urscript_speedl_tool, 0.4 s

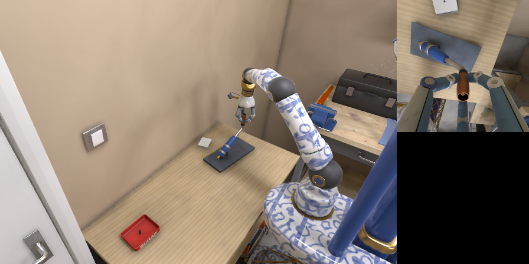R 251 770 1153, -1 100 -1, 85 1 52, 14, tips 0 -14 145, 13 8 145, -14 8 145. Base. Camera 977, 1 60 80, 100 -1 0

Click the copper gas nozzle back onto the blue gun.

speedl(in_tool([0.000, 0.000, -0.007, 0.00, 0.00, 0.00]), a=5)
rq_move(229)
set_thumb([0.000, -0.071, 0.046])
set_index([0.087, 0.049, 0.073])
set_middle([-0.086, 0.048, 0.071])
set_base([0.000, 0.000, 0.000])
